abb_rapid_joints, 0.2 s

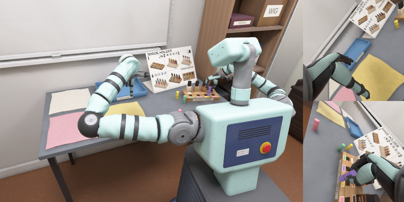R joints 63 64 -26 110 107 -90 28, 557 -188 116, -1 0 -100, 65 76 0, 13, tips 13 27 104, 18 52 105, 3 54 105. L joints 7 95 41 125 119 -100 71, 451 364 231, 0 0 -100, -100 0 0, 81, tips 13 10 103, 18 -89 104, 3 -89 105. Torso joints 119. Base. Camera -341 476 707, 79 -23 -56, -25 -97 4
T_ROB_R: MoveAbsJ [63.1,63.5,-25.7,109.6,107.1,-90.2,28.1], vmax, fine, tool0;
T_ROB_R: g_MoveTo 12.6;
T_ROB_R: Set_thumb [13.1,27.5,104.2];
T_ROB_R: Set_index [18.0,51.9,105.1];
T_ROB_R: Set_middle [2.8,53.5,105.2];
T_ROB_L: MoveAbsJ [7.0,95.4,41.2,125.0,118.8,-100.4,71.2], vmax, fine, tool0;
T_ROB_L: g_MoveTo 80.6;
T_ROB_L: Set_thumb [12.7,10.3,103.3];
T_ROB_L: Set_index [17.8,-89.0,104.3];
T_ROB_L: Set_middle [3.4,-89.5,105.3];
Set_torso [119.5];
Set_base [0.0,0.0,0.0];

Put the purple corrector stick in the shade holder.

T_ROB_R: MoveAbsJ [67.7,58.4,-28.9,104.1,104.1,-90.7,27.9], vmax, fine, tool0;
T_ROB_R: g_MoveTo 0.0;
T_ROB_R: Set_thumb [14.0,37.1,101.4];
T_ROB_R: Set_index [17.5,45.3,103.2];
T_ROB_R: Set_middle [3.5,50.0,103.8];
T_ROB_L: MoveAbsJ [7.0,95.3,41.2,125.0,118.8,-100.4,71.2], vmax, fine, tool0;
Set_base [0.1,0.2,0.0];
